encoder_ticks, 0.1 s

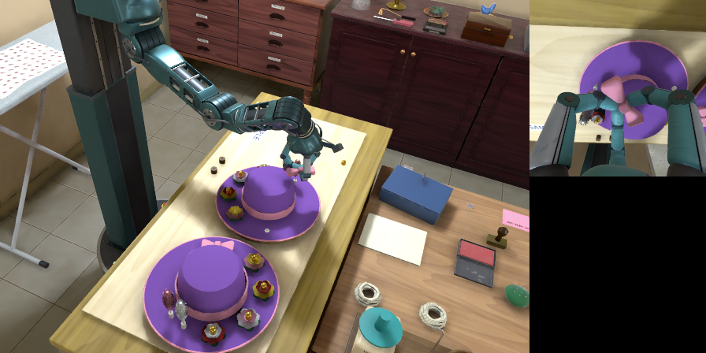R joints 16 69 54 42 -109 120, 657 -97 144, -1 0 -100, -45 -89 0, 10, tips 0 -8 135, 20 12 135, -7 4 135. Torso joints 597. Base. Camera 931 -1026 1001, -28 68 -68, 90 42 5
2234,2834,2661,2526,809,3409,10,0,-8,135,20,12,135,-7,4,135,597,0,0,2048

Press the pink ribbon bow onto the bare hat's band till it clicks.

2298,2840,2637,2528,812,3384,0,0,-5,133,14,7,132,-3,1,132,597,0,0,2048
